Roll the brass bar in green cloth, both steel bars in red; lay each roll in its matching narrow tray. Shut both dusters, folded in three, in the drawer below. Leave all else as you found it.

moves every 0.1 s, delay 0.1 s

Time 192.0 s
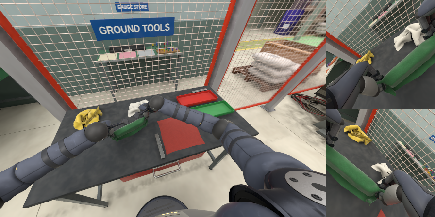C546 R468631360497600504433495574000t516537625i522551626m503546625r487547622l473549609e562597315 L426630329497600505549506413000t515463625i522448626m501450626r488453622l472451609e379590252 E485545

R479497495500496501500 L484498488500496500500e489492488 B500500477
R478497494500496501500 L483498487500496500500 B500500477
R479497494500496500500 L483498486500496500500 B500500477
R479497494501495500500 L483497486500496500500 B500500478
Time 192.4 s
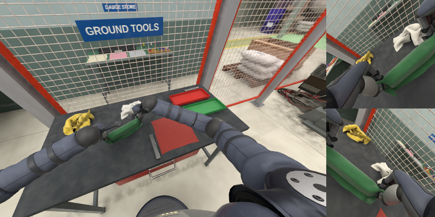C546 R460630358497600503429495570000t516537625i522551626m503546625r487547622l473549609e555597316 L420630324497600504554506416000t515463625i522448626m501450626r488453622l472451609e375588246 E485545

R479497493501495500500 L484498486500495500500 B500500479
R479497493500496500500 L485499486500495500500 B500500480
R480497493500496501500 L485498486500496500500 B500500481
R482497493501496501500e487495502 L486498487499497500500 B500500483
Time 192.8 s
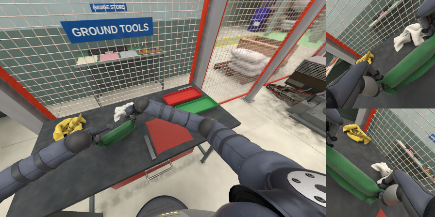C546 R449630354496600503424495565000t516537625i522551626m503546625r487547622l473549609e547597316 L412630318496600504560506421000t515463625i522448626m501450626r488453622l472451609e371585238 E485545

R483497493501496500500 L487498487499497500500 B500500485
R484497493500496500500 L489498488500496500500 B500500487
R486498493500497500500 L490499489500497500500 B500500489
R488497495500498501500 L491499490500498500500 B500500491
